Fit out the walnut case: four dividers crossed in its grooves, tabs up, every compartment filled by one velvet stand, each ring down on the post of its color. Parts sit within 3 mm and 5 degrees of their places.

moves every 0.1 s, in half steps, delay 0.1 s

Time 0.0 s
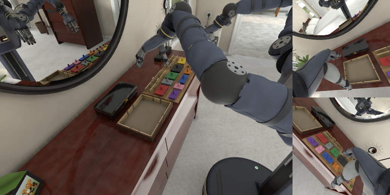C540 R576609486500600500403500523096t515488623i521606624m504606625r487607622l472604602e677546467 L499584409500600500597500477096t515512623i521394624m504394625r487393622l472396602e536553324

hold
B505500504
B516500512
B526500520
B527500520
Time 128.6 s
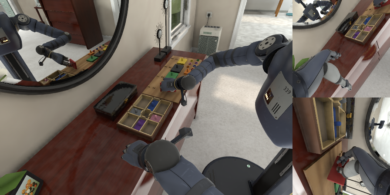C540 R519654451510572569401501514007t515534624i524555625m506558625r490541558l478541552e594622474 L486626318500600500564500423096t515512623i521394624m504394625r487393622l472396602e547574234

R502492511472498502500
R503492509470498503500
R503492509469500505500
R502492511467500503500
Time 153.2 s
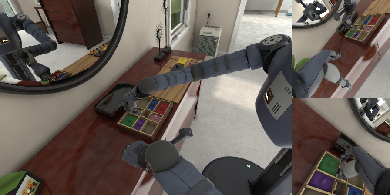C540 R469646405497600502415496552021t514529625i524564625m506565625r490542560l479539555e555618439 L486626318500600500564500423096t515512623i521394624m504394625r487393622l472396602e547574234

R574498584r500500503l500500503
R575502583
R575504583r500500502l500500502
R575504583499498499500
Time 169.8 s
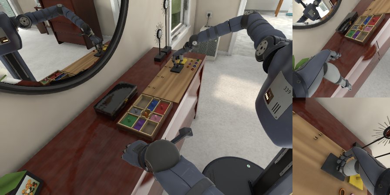C540 R545656525500600500412500547006t515536625i524557625m506558626r490541558l479539553e635575489 L486626318500600500564500423096t515512623i521394624m504394625r487393622l472396602e547574234

R497454497
R492442488r500501499l500501499
R477446464499500499500
R458460438
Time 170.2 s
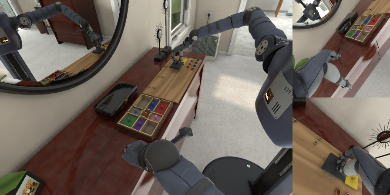C540 R543645521500600500412500547006t515536625i524557625m506558626r490542557l478541552e636570488 L486625318500600500564500423096t515512623i521394624m504394625r487393622l472396602e547574235

R446478422
R440492416499500499500t500510497m500494498
R439500415t500511496i499495498m500494497r500501499
R441502413t501512496m500493497l500501499
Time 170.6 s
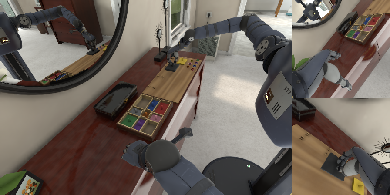C540 R530642504501600499412502547006t515537625i524557625m506558626r490543557l478541552e631584489 L486626318500600500564500423096t515512623i521394624m504394625r487393622l472396602e547574234

R441500413497500500500e446590495
R439500412m499493497e434588488
R439502412t500510497i499496499m499494498e426580482
R439504412t500508497m499495498e423570476
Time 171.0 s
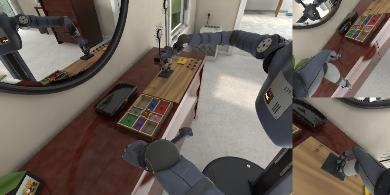C540 R517643485501600498412502547006t515537625i524557625m506557626r490543556l478542551e618603487 L486626318500600500564500423096t515512623i521394624m504394625r487393622l472396602e547574235

R439502412e419558472
R439502412499500499500
R441502413
R441502413497500500500
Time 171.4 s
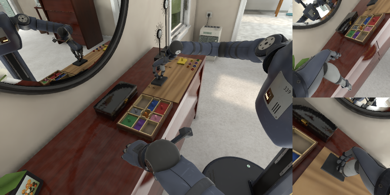C540 R504643466502600497412503548006t515536624i524557625m506557626r490543556l478542551e600614480 L486626318500600500564500423096t515512623i521394624m504394625r487393622l472396602e547574234

R441504413
R441504413
R441502413
R442502415499500499500
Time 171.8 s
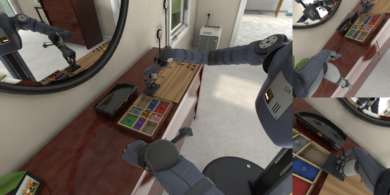C540 R491644447502600496412504547006t515536624i524557625m506557626r490543556l478542551e582620469 L486626318500600500564500423096t515512623i521394624m504394625r487393622l472396602e547574235

R449502425
R458500438e450498459
R470500457499500501500
R481500471
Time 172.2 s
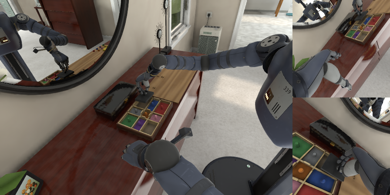C540 R482644433503600495412505547006t515536624i524557625m506557626r490543556l478542551e571620460 L486626318500600500564500423096t515512623i521394624m504394625r487393622l472396602e547574234

R492500486
hold
hold
R500506500504498502500
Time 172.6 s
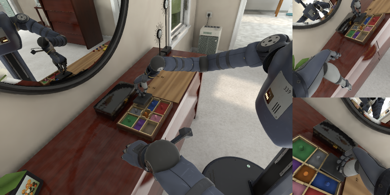C540 R480644431502600495412505547006t515536624i524557625m506557626r490543556l478542551e569620458 L486626318500600500564500423096t515512623i521394624m504394625r487393622l472396602e547574235

R501512499507496502500
R501514499504496502500
R501512501
R501512501
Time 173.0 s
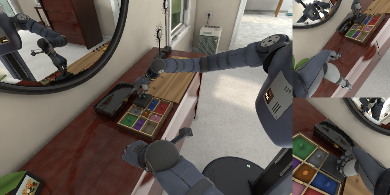C540 R481647431502600498411502545006t515536624i524557625m506557626r490543556l478542551e570621458 L486626318500600500564500423096t515512623i521394624m504394625r487393622l472396602e547574234

R499512501
R498512504
R498510507
R500512503504500502500t499508498l500499501
